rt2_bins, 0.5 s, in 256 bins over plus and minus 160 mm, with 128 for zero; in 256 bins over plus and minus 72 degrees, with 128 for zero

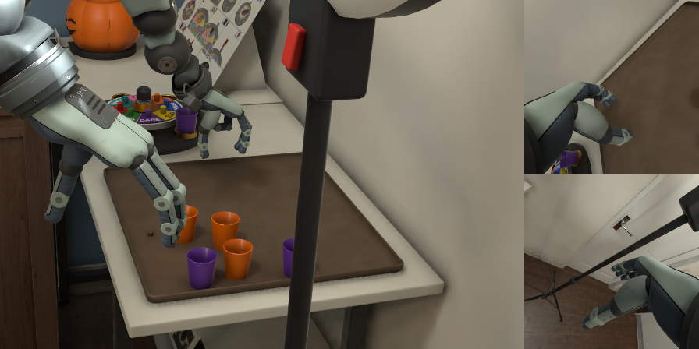R 425 -367 356, 0 0 -100, 100 0 0, 81, tips 13 -10 103, 18 89 104, 3 90 105, -11 90 102. L 432 323 109, 0 0 -100, -81 -59 0, 53, tips 13 -7 104, 20 -72 105, 5 -72 105, -8 -34 55. Base. Camera 583 -974 707, -6 90 -44, 99 9 6

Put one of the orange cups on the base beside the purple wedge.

0 128 128 128 128 128 128 0 128 128 128 128 128 128 128 128 128 128 128 128 143 43 125 128 128 122 88 128 128 128 128 128 128 128 128 128 128 128 128 128 128 128
